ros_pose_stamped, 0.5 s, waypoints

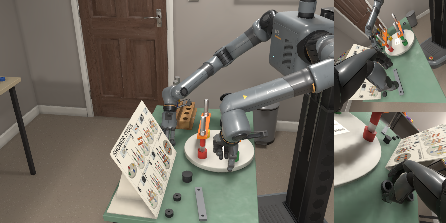R 593 -88 28, 0 0 -100, 33 94 0, 54, tips 16 11 123, 27 82 125, 6 82 125, -13 40 67. L 480 401 232, 0 1 -100, -1 100 1, 51, tips 17 -13 124, 27 -80 125, 6 -80 124, -13 -40 67. Base. Camera 800 1314 916, -12 -88 -46, -99 15 -3
right_pose: {position: {x: 0.5927, y: -0.0880, z: 0.0282}, orientation: {x: 0.167, y: 0.986, z: 0.000, w: 0.001}}
right_gripper: {position: 0.0543}
right_thumb: {thumb_x: 0.0164, thumb_y: 0.0114, thumb_z: 0.1233}
right_index: {index_x: 0.0268, index_y: 0.0820, index_z: 0.1246}
right_middle: {middle_x: 0.0056, middle_y: 0.0824, middle_z: 0.1245}
right_ring: {ring_x: -0.0131, ring_y: 0.0404, ring_z: 0.0666}
left_pose: {position: {x: 0.4798, y: 0.4008, z: 0.2321}, orientation: {x: 0.004, y: -1.000, z: -0.004, w: 0.002}}
left_gripper: {position: 0.0506}
left_thumb: {thumb_x: 0.0167, thumb_y: -0.0131, thumb_z: 0.1235}
left_index: {index_x: 0.0266, index_y: -0.0800, index_z: 0.1246}
left_middle: {middle_x: 0.0056, middle_y: -0.0802, middle_z: 0.1245}
left_ring: {ring_x: -0.0131, ring_y: -0.0401, ring_z: 0.0668}
base: {forward: 0.0000, left: 0.0000, turn_left: 0.000}

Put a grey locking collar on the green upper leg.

right_pose: {position: {x: 0.5923, y: -0.0883, z: 0.0178}, orientation: {x: 0.167, y: 0.986, z: -0.001, w: 0.002}}
right_gripper: {position: 0.0529}
right_thumb: {thumb_x: 0.0164, thumb_y: 0.0132, thumb_z: 0.1233}
right_index: {index_x: 0.0267, index_y: 0.0806, index_z: 0.1246}
right_middle: {middle_x: 0.0056, middle_y: 0.0810, middle_z: 0.1245}
right_ring: {ring_x: -0.0133, ring_y: 0.0404, ring_z: 0.0659}
left_pose: {position: {x: 0.4797, y: 0.4008, z: 0.2320}, orientation: {x: 0.004, y: -1.000, z: -0.004, w: 0.002}}
left_gripper: {position: 0.0510}
left_thumb: {thumb_x: 0.0168, thumb_y: -0.0130, thumb_z: 0.1235}
left_index: {index_x: 0.0263, index_y: -0.0800, index_z: 0.1246}
left_middle: {middle_x: 0.0056, middle_y: -0.0801, middle_z: 0.1244}
left_ring: {ring_x: -0.0133, ring_y: -0.0400, ring_z: 0.0661}
